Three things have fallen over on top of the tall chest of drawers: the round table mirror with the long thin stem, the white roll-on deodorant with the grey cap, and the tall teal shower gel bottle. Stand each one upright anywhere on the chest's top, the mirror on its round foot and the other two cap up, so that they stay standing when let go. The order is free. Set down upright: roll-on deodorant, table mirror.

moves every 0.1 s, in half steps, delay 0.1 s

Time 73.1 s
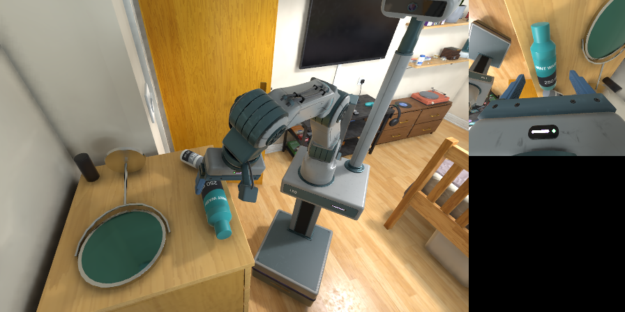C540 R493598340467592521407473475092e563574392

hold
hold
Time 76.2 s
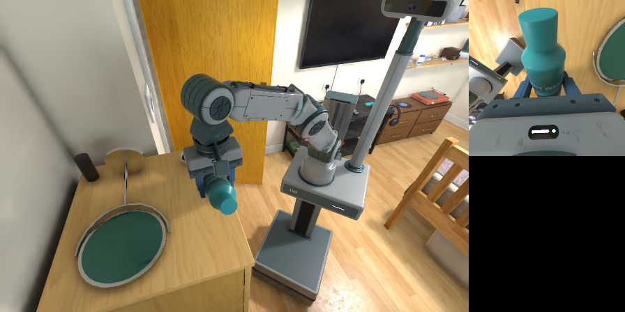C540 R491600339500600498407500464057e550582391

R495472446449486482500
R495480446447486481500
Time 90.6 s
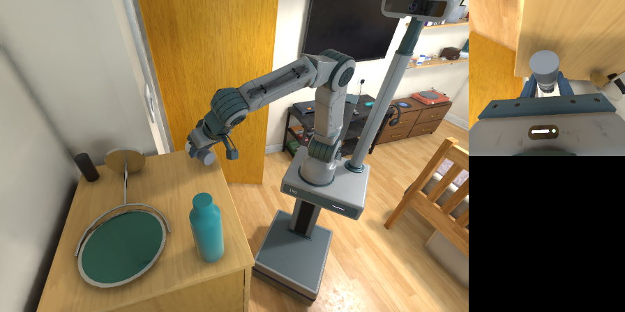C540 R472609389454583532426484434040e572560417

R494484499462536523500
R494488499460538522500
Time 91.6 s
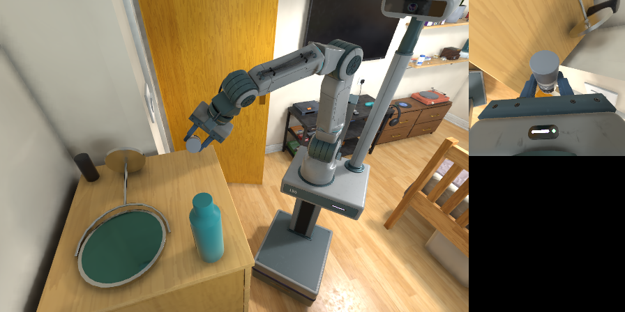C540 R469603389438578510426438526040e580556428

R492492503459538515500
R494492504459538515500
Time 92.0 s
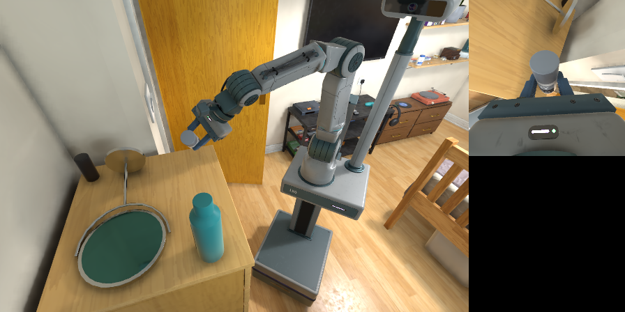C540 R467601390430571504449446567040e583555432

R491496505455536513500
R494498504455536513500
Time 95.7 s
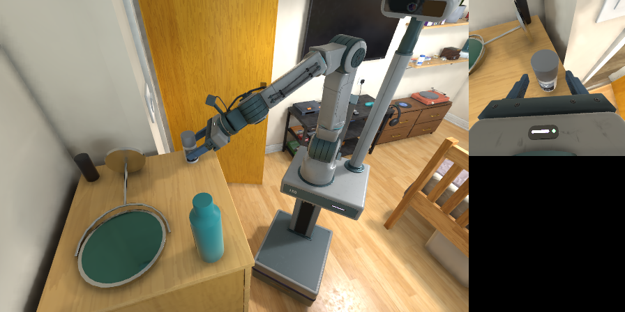C540 R469607392418557498499501600076e588554440

R565442485487518501500
R544448473476528500500
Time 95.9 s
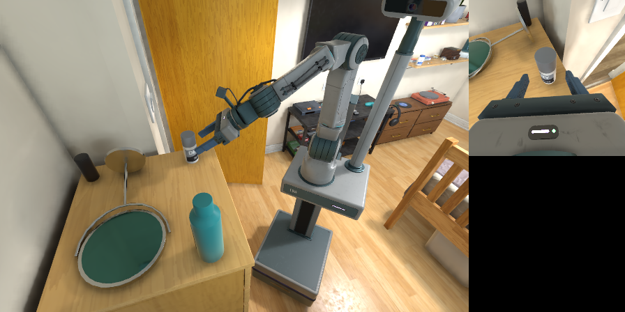C540 R475602391418557500502504600076e590554443

R520460463470536500500
R499472456466538498500
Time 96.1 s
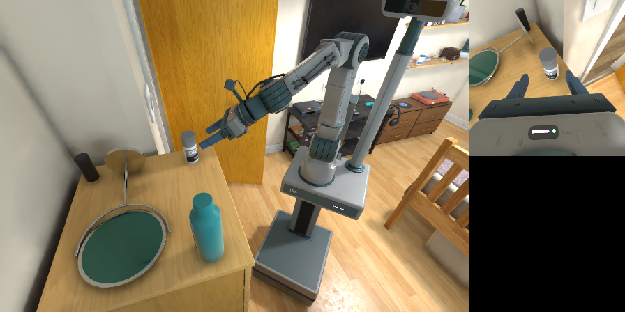C540 R479597388418557503514514598076e592554445

R488478453463538499500
R481480454462536501500
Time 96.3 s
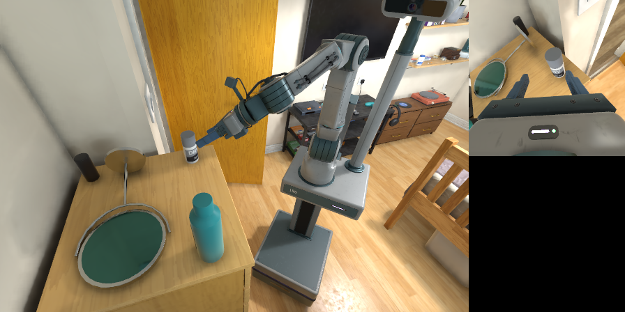C540 R478593382419558509531530590076e588554437

R472484453463532499460
R459488449461528499460
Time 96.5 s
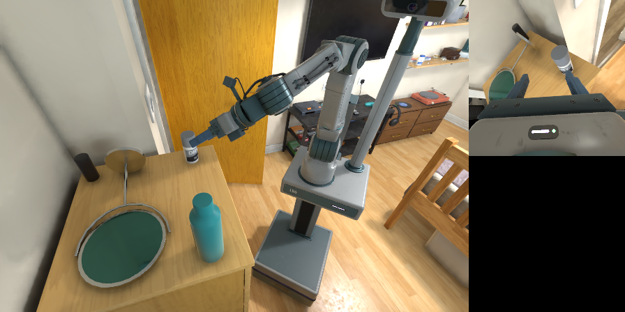C540 R475591377420560510542542581073e585555431

R447492446461526499460
R435498448466524498488
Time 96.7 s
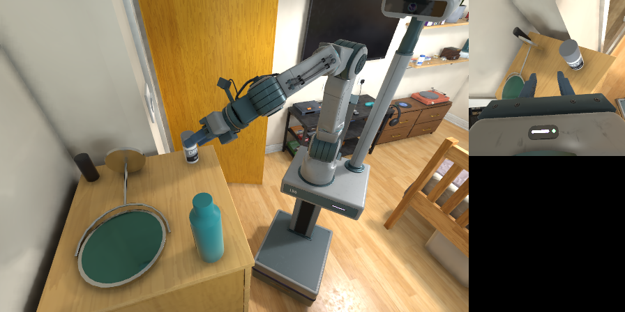C540 R470590371422562510550552569033e581557423

R426502448468520497500
R416510453469516495500
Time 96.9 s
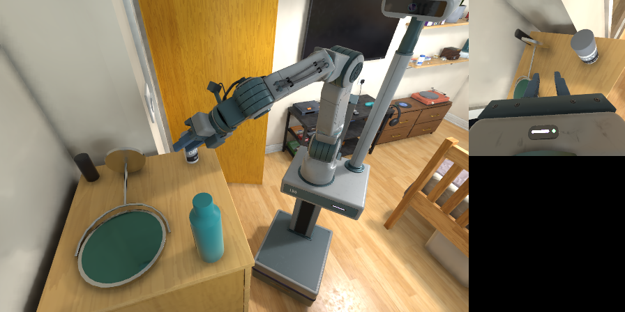C540 R464590367423563509554558561030e578558419

R414516458469514495500
R418524467470512494500
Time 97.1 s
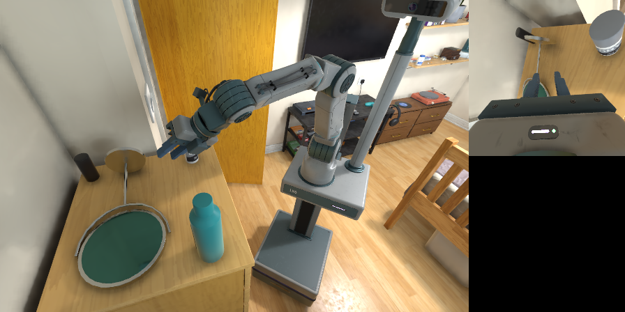C540 R455591362425566506559563551030e571562411

R430530476473510493500
R448530488478508495500
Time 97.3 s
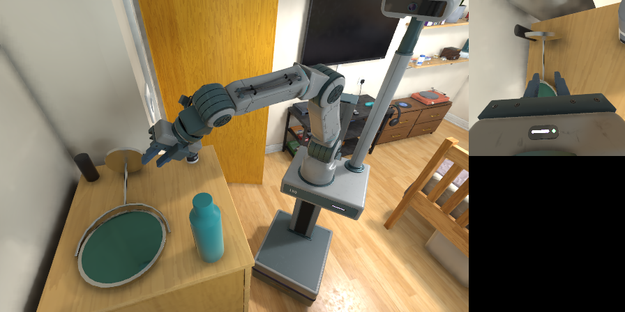C540 R445595357427569502564567539030e559569405

R464526497486504498500
R483514499
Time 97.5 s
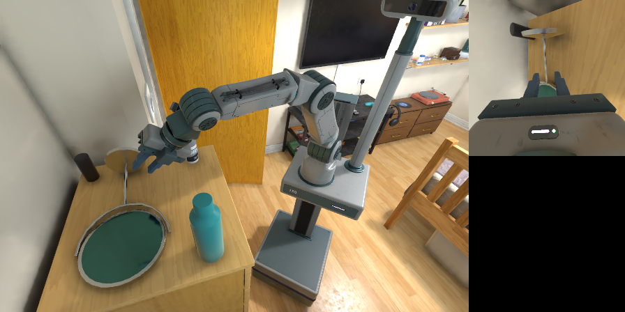C540 R441598357428570500565568534030e557570404

hold
R500500500500500500500
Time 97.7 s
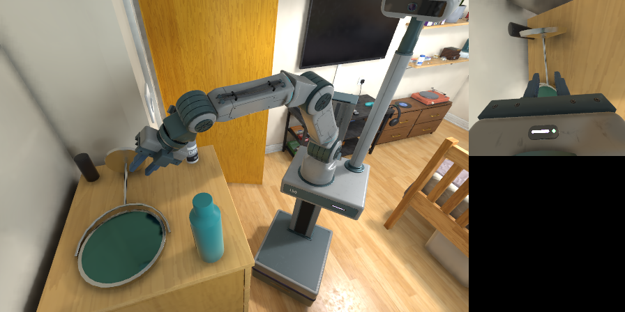C540 R440599357428569499565568533030e555571404

R500500500
hold
R497502501
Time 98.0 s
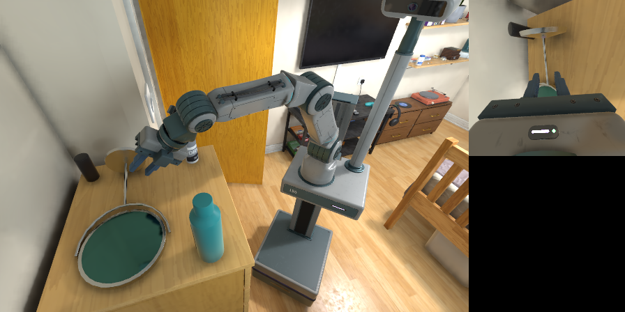C540 R440599357428569499565568533030e555571404

R486512498
R469526495500502500500
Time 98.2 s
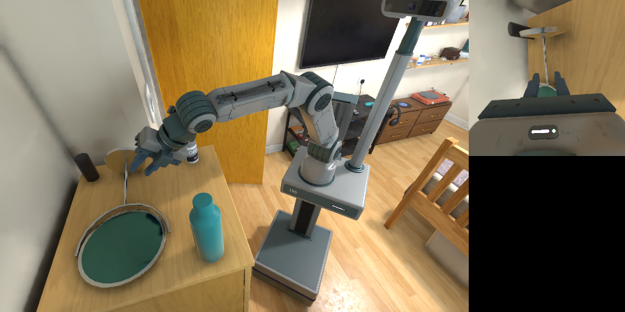C540 R440599357428569499565568533030e555571404

R457540494
R452544495500502500500
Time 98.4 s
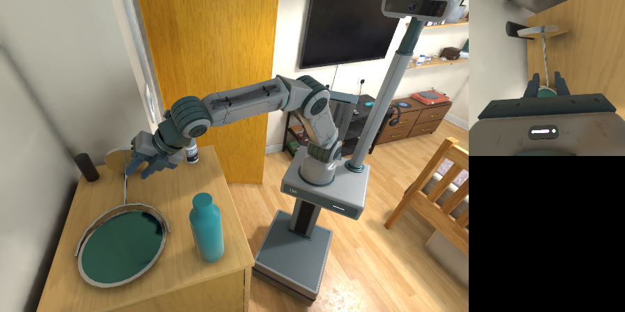C540 R434604356428570499566568532030e551575401

R457540499
R462536501
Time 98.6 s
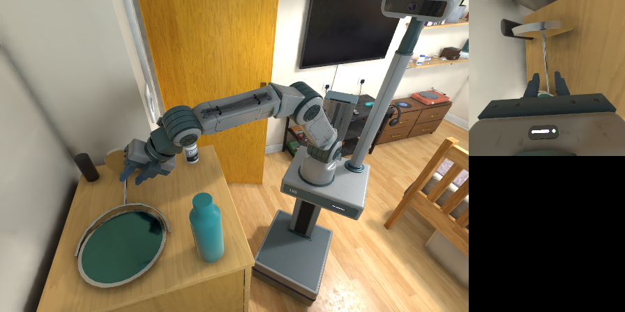C540 R431607356428570500566568532030e548577400

R471528501
R480520500
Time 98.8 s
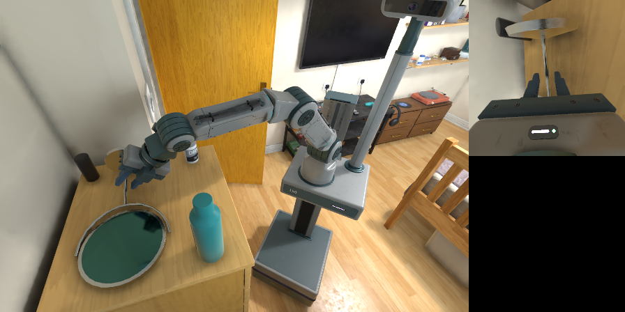C540 R426612356428570500566568532030e544581399

R489508500
hold
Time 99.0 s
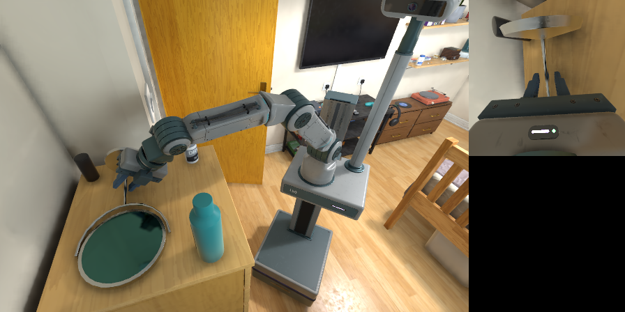C540 R425613356428570500566568532030e543582399

hold
hold
hold
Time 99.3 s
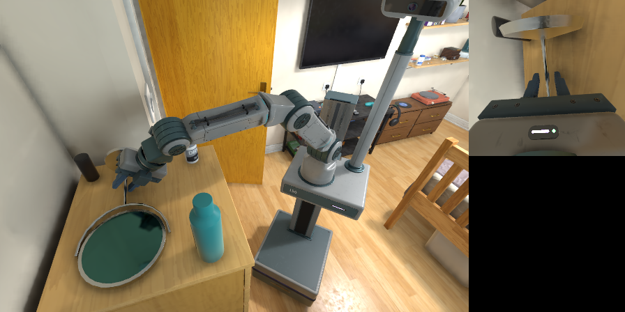C540 R425613356428569500566568532030e542582399

R500500500500500500470
hold
hold
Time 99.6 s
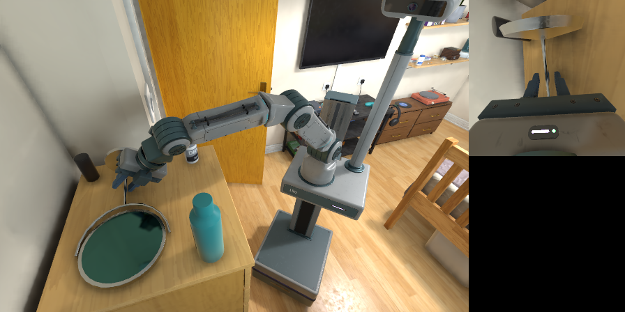C540 R425613356428569500566568532015e542582399

hold
R502494501
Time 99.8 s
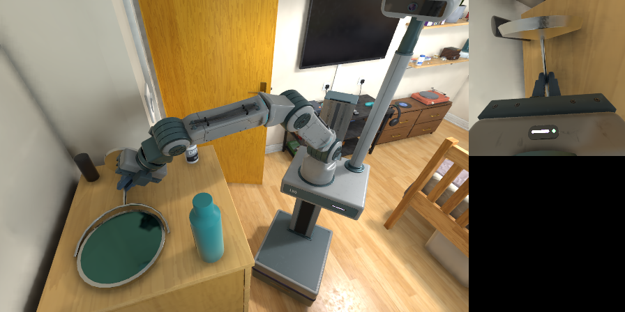C540 R425613356428570500566568532007e543582399

R505478498496500500500
R512458497490502502500
R522446490476502505500
